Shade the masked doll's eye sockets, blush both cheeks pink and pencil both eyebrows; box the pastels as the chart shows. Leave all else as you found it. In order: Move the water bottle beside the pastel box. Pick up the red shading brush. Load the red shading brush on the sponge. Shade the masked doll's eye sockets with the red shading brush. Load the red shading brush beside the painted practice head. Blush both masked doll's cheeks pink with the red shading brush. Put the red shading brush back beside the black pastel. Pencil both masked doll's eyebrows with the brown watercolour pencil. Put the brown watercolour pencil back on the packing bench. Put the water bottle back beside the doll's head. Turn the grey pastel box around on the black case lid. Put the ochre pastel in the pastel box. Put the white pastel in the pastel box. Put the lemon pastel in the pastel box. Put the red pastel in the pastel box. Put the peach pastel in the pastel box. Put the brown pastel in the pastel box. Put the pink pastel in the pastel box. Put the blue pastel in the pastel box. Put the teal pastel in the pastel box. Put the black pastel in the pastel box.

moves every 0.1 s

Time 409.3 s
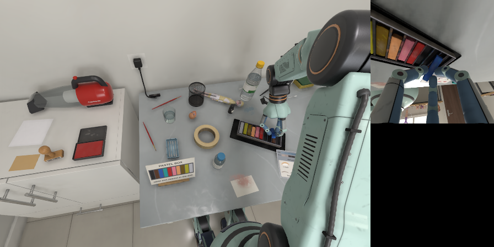C556 R596645339520588458592468477014t500482646i511508645m489508645e563532304 E490556

R497506501
R496503502
R497500501501501503500
R499499500503503507500
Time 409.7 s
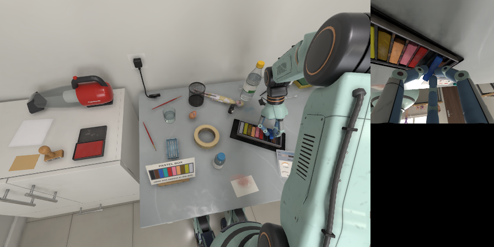C556 R595647339520588458592468477014t500482646i511508645m490508645e563533305 E490556

R502500500506504511500
R504501499507505514500
R505503500509506514500
R505506500510505512500
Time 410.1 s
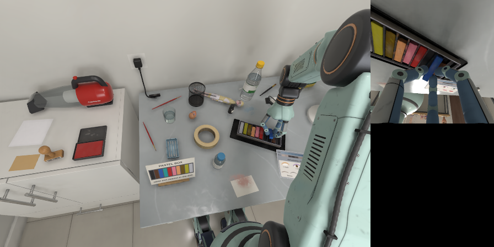C556 R596647339499594467594489468013t500482646i511508645m490508645e568531302 E490556

R504504500508503507500
hold
hold
hold
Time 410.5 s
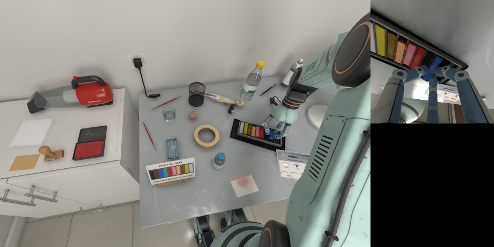C556 R597648340493596474594498465013t500482646i510508645m490508645e571530300 E490556

Rt500505498i498497498
Rt500502499i499499499m501499499
Rt500499500i501501500m499501500
Rt500497500i503502500m497502500
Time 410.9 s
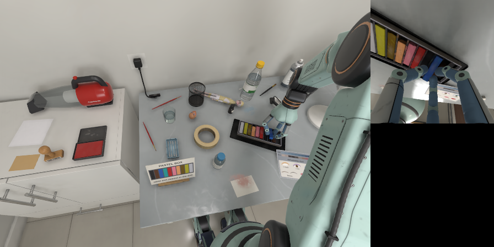C556 R597648340493596474594497465015t500481647i511509644m490509645e570529300 E490556

Rt500496500i504502500m496502500
hold
Rt500499500i504501501m495501501
Ri504501502m495501502
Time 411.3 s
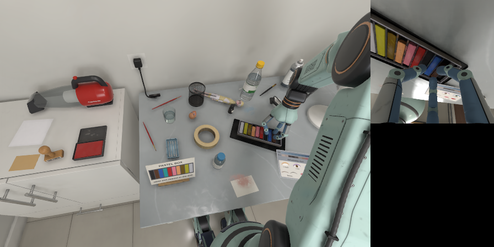C556 R597648340493596474594497465024t500478646i515510645m485511645e570530300 E490556

Ri504501502
Ri503501501m497500501
hold
Ri503500501
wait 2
R501491499t500494500i509504501m494503500
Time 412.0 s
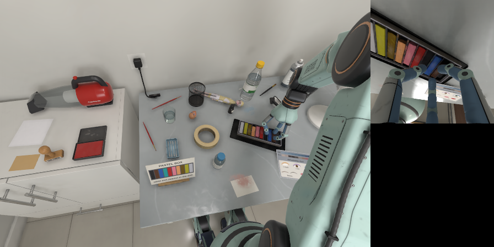C556 R597648340493596474594497465027t500478646i518511646m481511646e570529300 E490556

R503482496500503499500i510505501
R510484487501512497500t500495500i506503500m495503500
R517491479502521494500i501501500
R522495474502527492500
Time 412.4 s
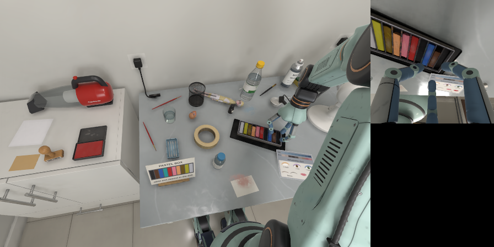C556 R601643334493597476586494450042t500472647i526515647m475514646e570524294 E490556

R525495471503530492500
R526496470503530492500i499500500
R525496469503530493500
R525496470503530493500
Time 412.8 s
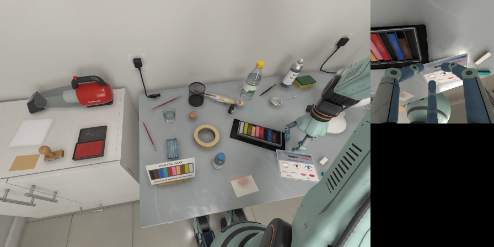C556 R612641322495599484555489417042t500472647i525515647m475514647e572519286 E490556

R526496469503531493500
R525496470503530495500
R525496470504530495500
R526496469504532495500
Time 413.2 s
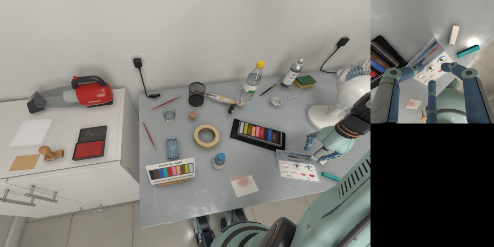C556 R623639308497600492510492401041t500472647i525515647m475514647e575515278 E490556

R525496470504531496500
R523497473503528497500
R519498477502523498500
R515498483502517499500
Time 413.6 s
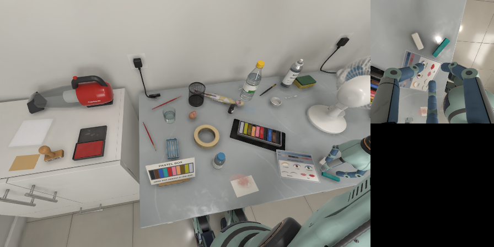C556 R633638297499600498468498405041t500472646i525515647m475514647e577514273 E490556

R509498489502511499500
R504499495501506499500
hold
hold
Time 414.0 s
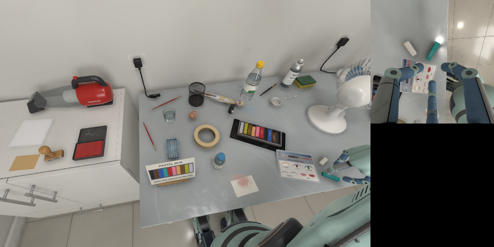C556 R635637294500600500458500409041t500472647i525515647m475514647e578513272 E490556

hold
hold
R504511499
R509522499501500499500
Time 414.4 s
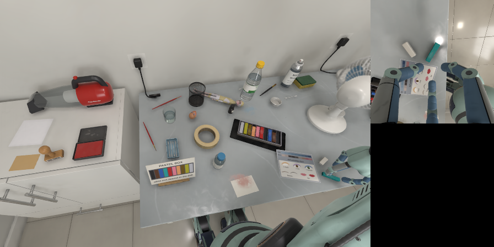C556 R637640294500600500458500409041t500472646i525515647m475514647e580514272 E490556

R511528499502501499500
R509529499502501499500
R506525499502500499500
R503519500
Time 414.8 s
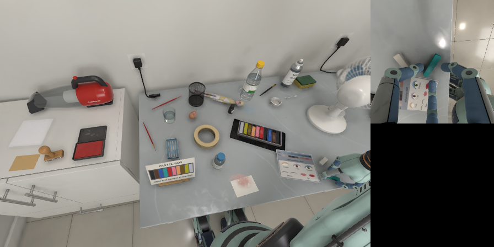C556 R640652293501600503458503409041t500472646i525515647m475514647e589519276 E490556

R501510500
hold
hold
Rt500512500i490494500m510494500
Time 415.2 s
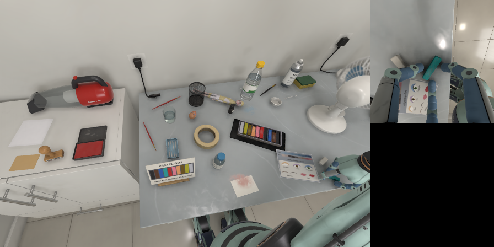C556 R640653293501600503458503409040t500472647i524514646m475514646e590521277 E490556

hold
Rt500503500i498498500m503499500
Rt500504498i494496498m506497498
Rt500507497i491495496m509495496
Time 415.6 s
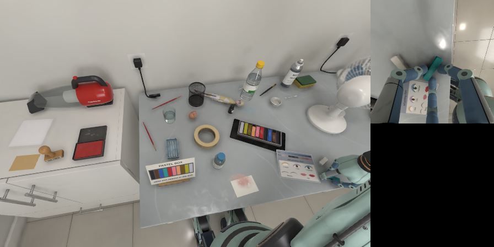C556 R640653293501600503458503409021t500481646i516509646m484509646e590521277 E490556

hold
Ri495496498
hold
hold
Rm502496499
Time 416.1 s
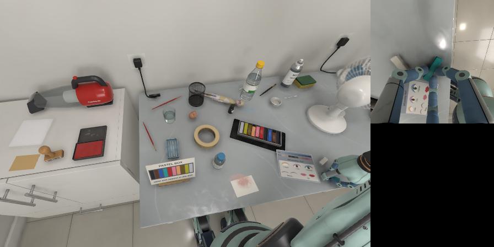C556 R640653293501600503458503409015t500482646i512509645m489509644e590521277 E490556

hold
hold
R499491501
R496482504500497500500
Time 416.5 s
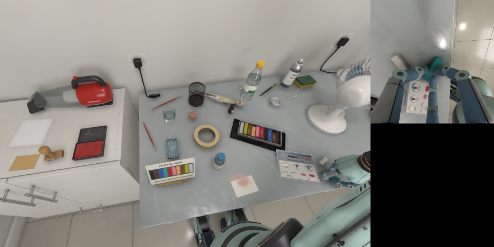C556 R640652294501600503458503409015t500482646i511509645m488508645e589520276 E490556

R486482512499488500500
R477486521499478500500
R470489528499472500500
R468490530499470500500
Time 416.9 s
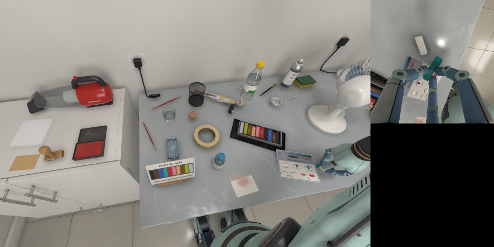C556 R631645302501600502485502401015t500482646i511509645m488508645e580516277 E490556

R467490531500469500500
R466489532500468500500
R466490531500469501500
R466490532500469501500
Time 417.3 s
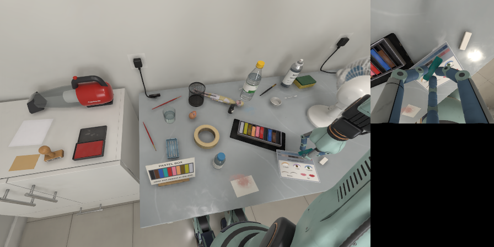C556 R616641315501600501532501405015t500482646i511509645m488508645e571514278 E490556

R466490532500468501500
R466490531499468501500i499495498m502496498
R466490531499469501500
R467490531500470501500
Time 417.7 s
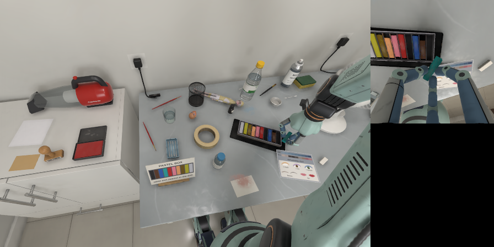C556 R601636329500600500572499431015t500482646i512508644m489508644e564514279 E490556

R470491528501473501500i497498499m502497499
R474492524500476501500
R481494517500483501500
R488496512500489501500
